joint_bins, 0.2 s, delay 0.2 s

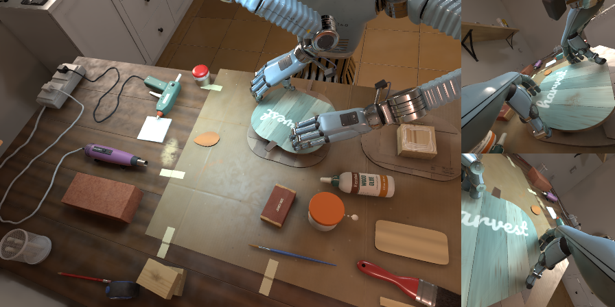R joints 141 46 -107 131 106 -95 158, 418 -115 51, -24 6 -97, 46 -87 -16, 91, tips 16 36 127, 23 146 127, 6 142 127, -11 139 122, -28 141 106. L joints 86 78 -67 111 127 -31 -34, 559 32 54, -6 -22 -97, -38 91 -18, 100, tips 16 -30 126, 25 -147 127, 6 -147 127, -11 -148 123, -27 -151 106. Torso joints 170. Camera 1020 49 774, -42 -29 -86, -31 94 -16

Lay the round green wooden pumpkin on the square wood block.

128 128 128 128 128 128 128 190 129 126 128 128 130 127 129 128 128 128 126 128 128 126 128 128 128 128 128 128 128 128 228 128 128 128 128 128 128 128 128 128 128 128 128 128 128 128 128
